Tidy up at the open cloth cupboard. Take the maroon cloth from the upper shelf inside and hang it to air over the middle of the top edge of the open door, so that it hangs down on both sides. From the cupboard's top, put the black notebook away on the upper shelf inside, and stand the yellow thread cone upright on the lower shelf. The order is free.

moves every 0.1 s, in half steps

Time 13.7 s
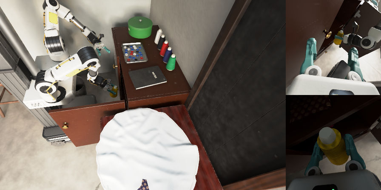C552 R461739436578562492493497400045e435636408 L435699497562527427429481432072e346631532

R526618484502480480500e556646492
R526620484502480480500e548654467
R526620484502480480500e533658452 Le501502502
R524618485505482481500e513656447
R523612484505482481500e498642442
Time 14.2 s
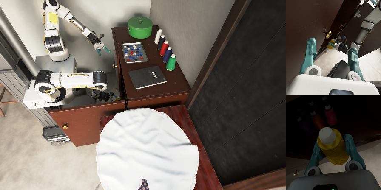C552 R467771433588548508509499400045e444672403 L435699497562527427429481432072e346631532

R521600485504484483500e485626448
R517578486503486487500e481594456
R512548490501492492500e484560469
R509520492
R506504495
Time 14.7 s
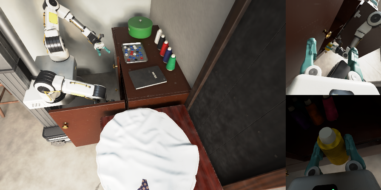C552 R469785431590541515517500401045e441693394 L435699497562527427429481432072e346631532

hold
hold
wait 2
R502498499
R503498500
hold
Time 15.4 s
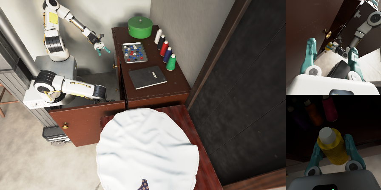C552 R470785431590541515517500401045e441693394 L435699497562527427429481432072e346631532

hold
hold
R521502503500498500500
R545506510500494500500
R568508516500492500500
R578510518500490500500
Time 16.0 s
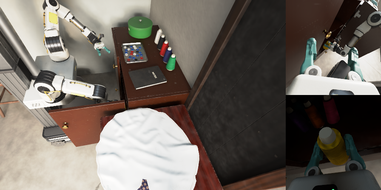C552 R477786433590541518519500402045e441693394 L435699497562527427429481432072e346631532

R585512520500490500500
R582512520501488502500
R568512516501490502500
R550512513e489524496
R531516506
